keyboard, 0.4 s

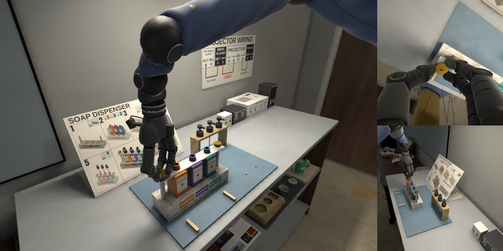R -91 354 460, -1 100 0, 38 1 92, 15, tips 0 -20 176, 15 19 178, -15 18 177. Base. Camera 1341, -1 42 91, 100 3 0

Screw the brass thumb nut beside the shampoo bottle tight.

> a2 w1 e45 x14
